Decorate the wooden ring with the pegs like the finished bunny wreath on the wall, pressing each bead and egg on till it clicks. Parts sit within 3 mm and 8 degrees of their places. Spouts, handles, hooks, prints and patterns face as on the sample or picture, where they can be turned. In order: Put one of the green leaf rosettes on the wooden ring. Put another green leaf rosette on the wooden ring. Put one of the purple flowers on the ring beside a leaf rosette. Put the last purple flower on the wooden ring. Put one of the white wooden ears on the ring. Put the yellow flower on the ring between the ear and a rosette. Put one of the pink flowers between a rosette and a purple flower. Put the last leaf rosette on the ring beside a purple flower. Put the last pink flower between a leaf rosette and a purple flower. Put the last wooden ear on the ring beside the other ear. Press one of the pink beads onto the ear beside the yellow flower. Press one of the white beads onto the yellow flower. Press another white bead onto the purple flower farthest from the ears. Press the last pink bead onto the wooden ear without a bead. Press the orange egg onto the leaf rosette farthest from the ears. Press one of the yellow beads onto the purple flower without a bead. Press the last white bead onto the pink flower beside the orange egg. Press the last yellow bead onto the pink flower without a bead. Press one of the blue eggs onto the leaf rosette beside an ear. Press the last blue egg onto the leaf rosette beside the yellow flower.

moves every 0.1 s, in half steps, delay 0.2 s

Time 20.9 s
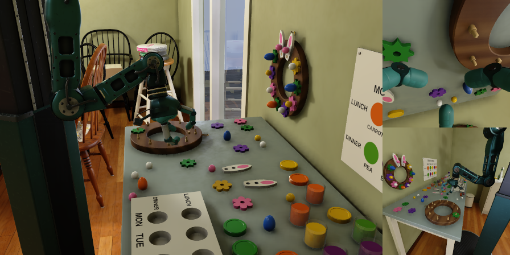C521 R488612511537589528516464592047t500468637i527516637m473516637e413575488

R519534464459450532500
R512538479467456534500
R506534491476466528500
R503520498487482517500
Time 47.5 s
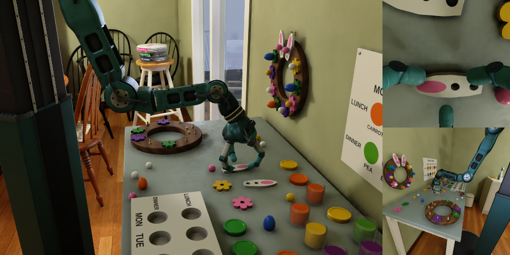C521 R530631488500600500404500527053t500465640i530517640m470517640e447571491

hold
hold
Rt500502498i498499497m503499497
Rt500505497i496497497m504497497
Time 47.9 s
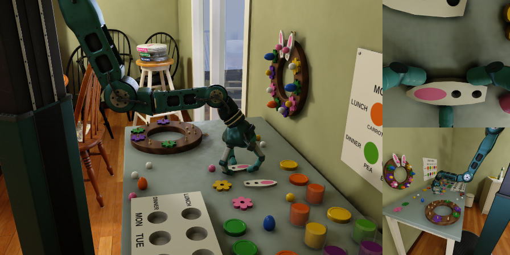C521 R530632488500600500404500527053t500466640i530517639m470517639e447571491

hold
Ri496498499m504498499
Rt500497501i498499499m500500499
Rt500499501i496498498m503498498
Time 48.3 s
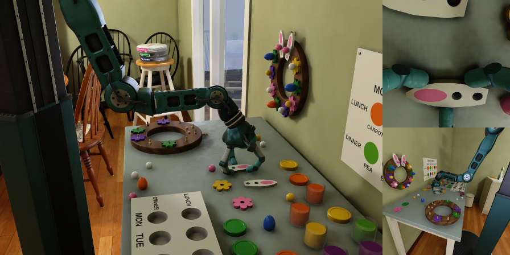C521 R530633488500600500404500527045t500470637i527516637m473516637e447571491

hold
R500500500t500502499i496498498m504498498
hold
hold
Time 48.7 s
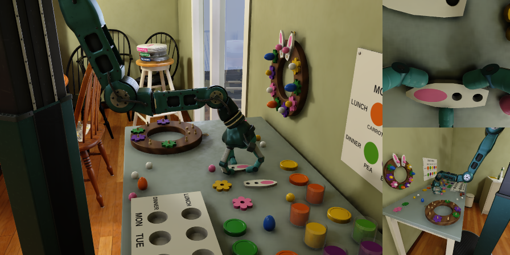C521 R530632488500600500404500527045t500469638i525515636m473516636e447571491

R500478500
R500450503
R495422514500502500500
R487408527500504500500
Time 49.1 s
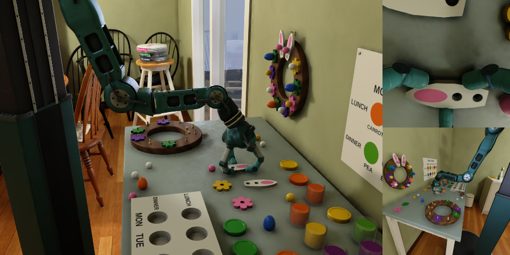C521 R530630488500600500404500528044t500469637i525514636m473516636e447571491

R476414549500508500500
R465432570498512501500
R456458589500514503500
R453480598501514502500
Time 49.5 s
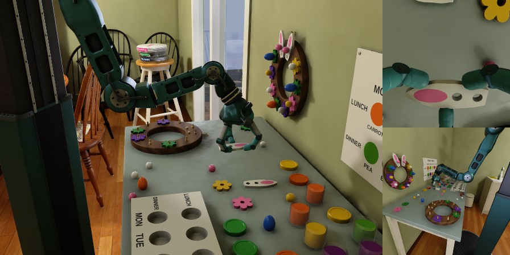C521 R526612496501600500405501531044t500469637i525514636m473516636e445571494

R452496601501514502500
R452500601501514502500
R452500601500514500500
R452502601500514500500i497499499
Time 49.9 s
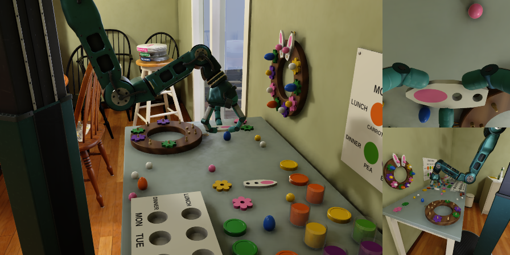C521 R516608516500600500409500541044t500469637i525514636m473516636e442572500

R451506600501514502500i497499499
R453512596501514502500i497499499
R462520580501512502500i497499499
R474526556501510502500i497499499
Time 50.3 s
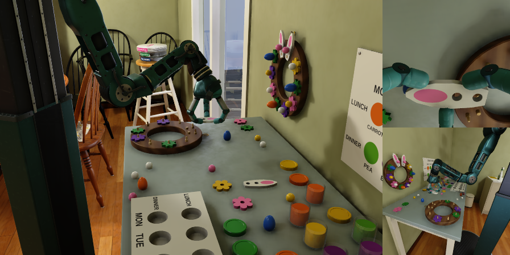C521 R506609537500600500413500550044t500470637i525514636m473516636e441571508

R486520528i497499499
Ri497499499
R500502500i497499499
Ri497499499
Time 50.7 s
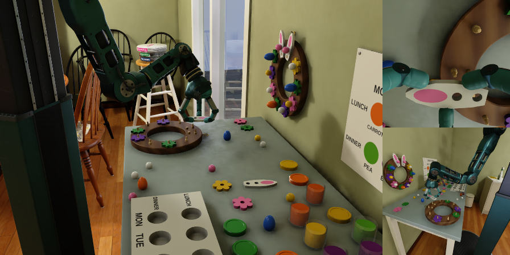C521 R501613547500600500417500555044t500470637i525514636m473516636e441570511

R500504500m504498498
R500524497495498504500
R501546494493498507500i497499498
R502550496i497499498m504498499
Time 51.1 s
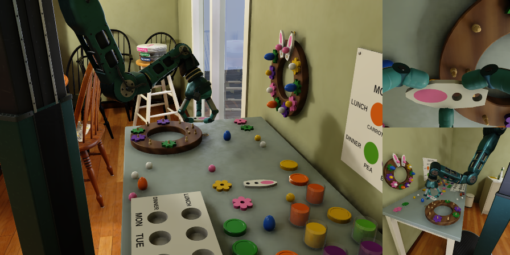C521 R501615546499600499416500555043t500470637i525514636m473515636e441570511

R502540499498500501500i497499498
R500532497i497499499
R499528498
R499518498i497499499
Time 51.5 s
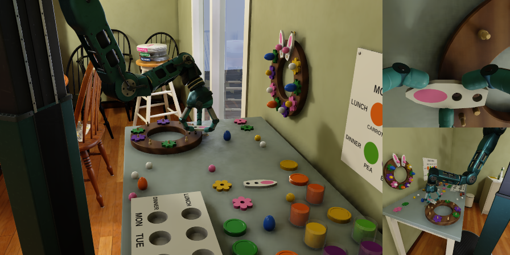C521 R502624546496600497416499554043t500470637i524514636m473516636e442570511

Ri497499498
Ri497499498
Ri497500499
Rt500500501i498500499m503498499
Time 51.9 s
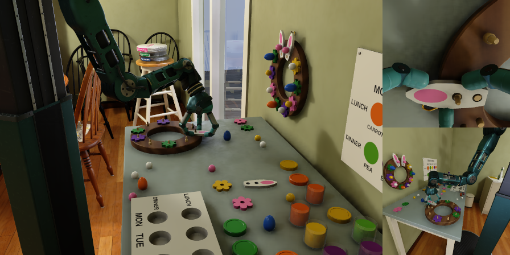C521 R502626546497600497416499554044t500469637i524514636m473516636e441570511

Rt500500501i499500500m501499500
Rt500499500i501500500m499500500
Rt500499499i501501500m499501501
Rt500498499i502501500m498501502
Rt500498501i502501500m498501503
R500500500t500498501
R500492500m497501504
R500478497
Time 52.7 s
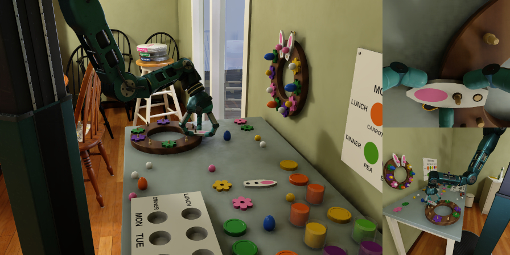C521 R502626546497600497416499554048t500467637i526515636m472516637e441570511

R505456479i501501502
R508440457500498500500i502501502m501499498
R512448425
R516468399500496500500
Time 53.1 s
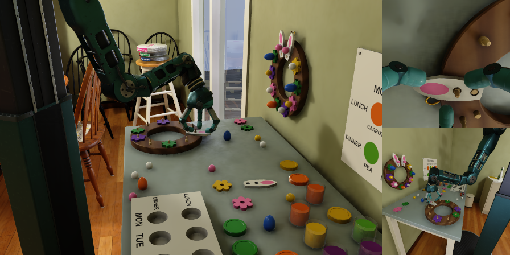C521 R502618542497600497416499554051t500466638i528516637m470517640e441570509

R519488387502496499500
R520496384
R520500384500498497500
R521500386500496497500t500501500
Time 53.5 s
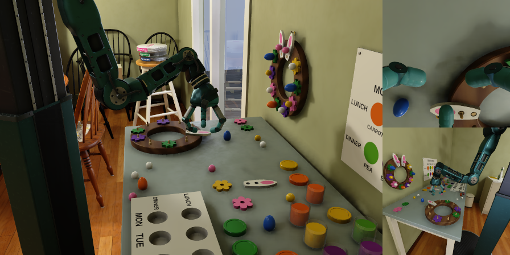C521 R506614520497600498415499552050t500466638i528516638m471517638e437573500

R519500387
R519500387500496500500
R520502384499496498500
R521502386500498497500
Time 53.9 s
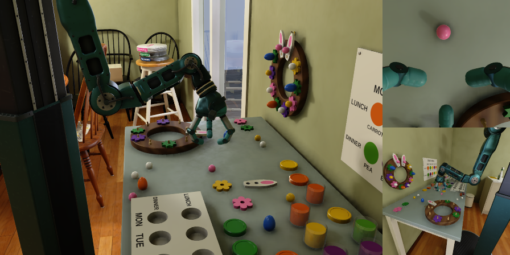C521 R511614493498600499413499549050t500467638i528516638m471517638e434574493

R519508387500498497500
R518516393500496497500
R513530416
R510536443
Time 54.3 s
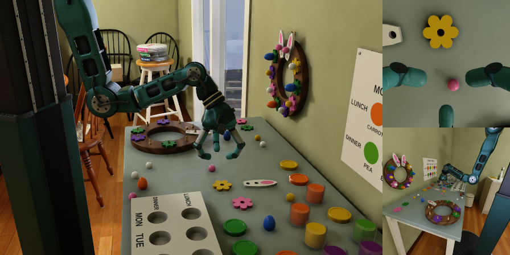C521 R514616473499600500412499548050t500467638i528516638m471517638e436574489

R506526474
R501510492
R500502500
hold
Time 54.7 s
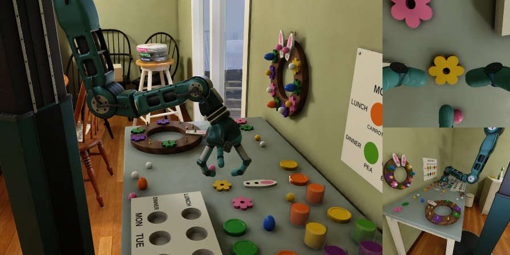C521 R516621465500600500412500547050t500467638i528516638m471517638e437573487

R498504501
R500522500500498500500
R500540500
R500546500
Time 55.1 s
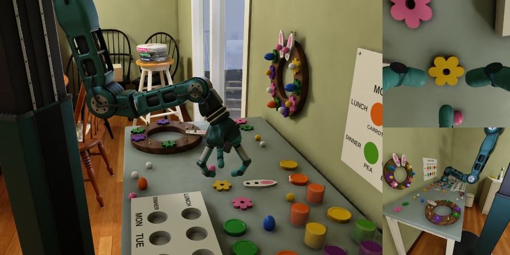C521 R516623465500600500412500547050t500467638i528516638m471517638e436573487

R500542500
R500532500
R500522500
R500512500
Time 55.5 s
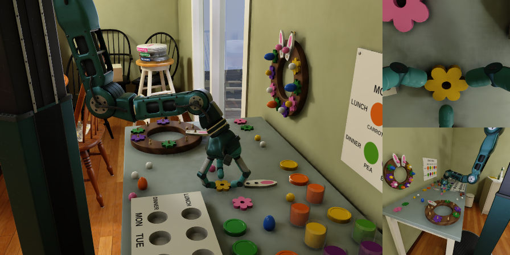C521 R516631465500600500412500547050t500467638i528516638m471517638e436574487

hold
hold
Rt500502499i498499499m502499499
Rt500504499i496498499m504498499
Rt500504499
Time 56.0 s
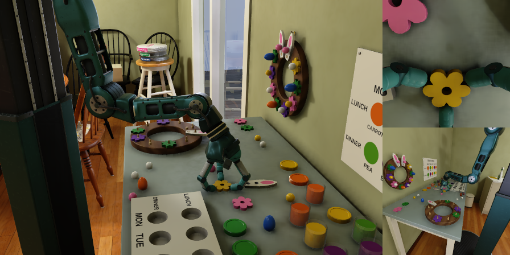C521 R516632465500600500412500547049t500467637i528516637m472516637e436574487

Ri495497500m505497500
hold
Rt500505500i498499500m504498500
Rt500503499i499499499m501499499
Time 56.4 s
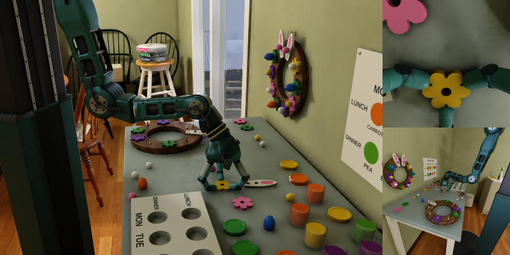C521 R516633465500600500412500547040t500471636i524514637m476514637e436574487

Rt500504498i496497497m504498497
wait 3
R500478500
R500454503
R497426510500498500500
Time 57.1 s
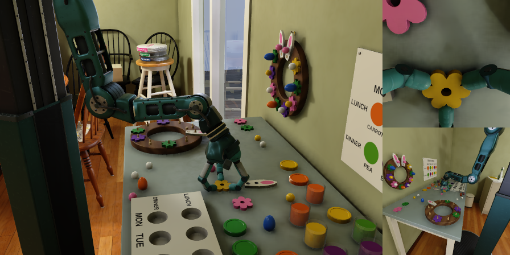C521 R516633465500600500412500547039t500472636i524514636m476514636e436574488

R490412524
R482414547500496500500
R475430568501494502500
R468456585501492502500
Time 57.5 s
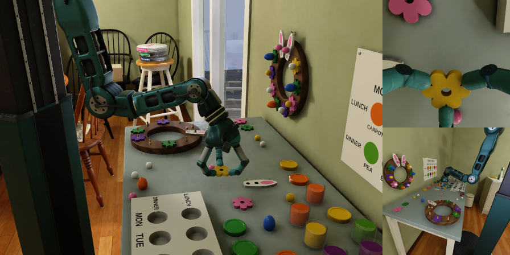C521 R514617469500600499411501546039t500472636i524514636m476514636e435574489

R464478597501492502500
R462494601501492502500
R461498603501492502500
R461500603501492502500
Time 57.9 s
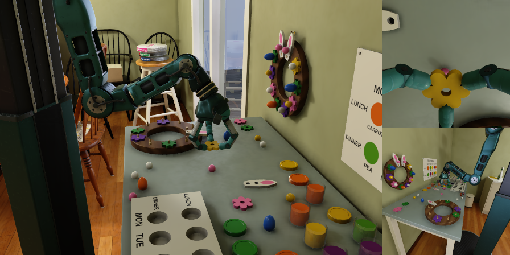C521 R507609489500600499408500540039t500472636i524514636m476514636e429575491

R462500601502492499500
R462502601503492500500
R462502601501492502500
R464506600501492502500
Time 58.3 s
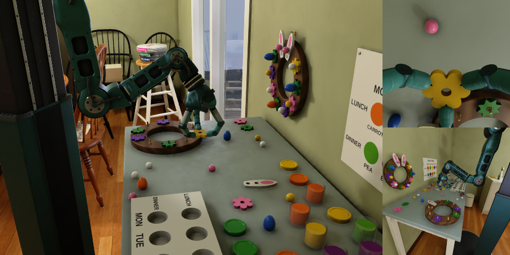C521 R500609508501600499407501536039t500472636i524514636m476514636e425575493

R464512597501492502500
R470522578501492502500
R480526554
R490520527
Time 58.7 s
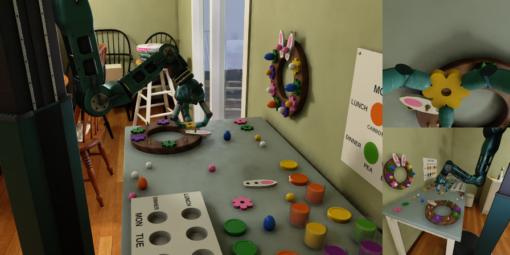C521 R492610528500600499405500530039t500472636i524514636m476514636e426575496

R497508510502498499500
hold
hold
R503522493
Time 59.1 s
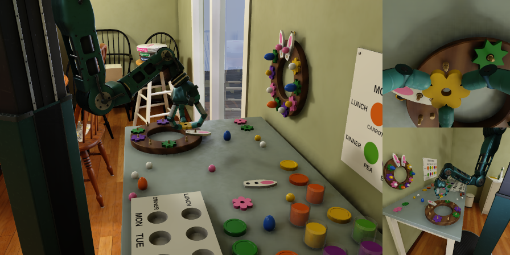C521 R490614533500600500404500528039t500472636i524514636m476514636e426575496

R505546489500498500500
R503550490
R499538496
R499530498500500500500
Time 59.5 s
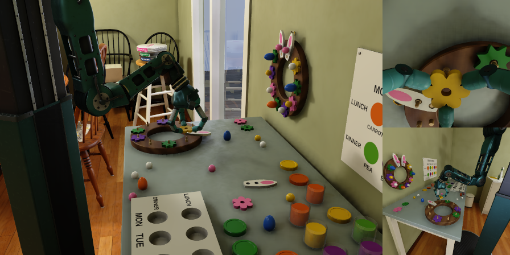C521 R491620532500600500404500527039t500472636i524514636m476514636e425575494

R500528500
R500516500
R500506500
Rm503499500
